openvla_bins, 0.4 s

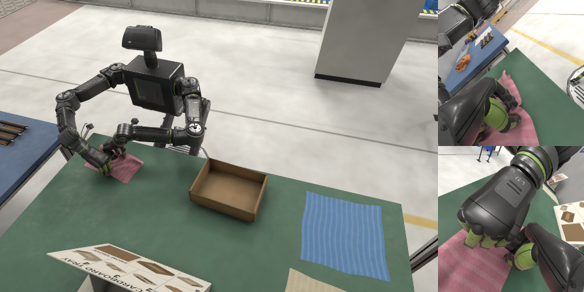R -518 106 1278, 3 68 73, 94 22 -25, 1, tips 14 34 125, 21 49 125, 4 50 125, -12 47 122, -28 49 109. L -490 41 1340, 1 68 73, 94 24 -23, 17, tips 15 -17 124, 21 -48 125, 4 -50 125, -13 -47 122, -28 -49 109. Base. Camera 1014, -2 -68 -73

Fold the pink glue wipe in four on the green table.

128 128 128 128 128 128 0 129 132 125 127 125 126 128 127 127 128 128 128 128 128 128 128 128 128 128 128 128 0 130 96 118 126 140 122 128 133 125 128 128 128 128 128 128 128 128 128
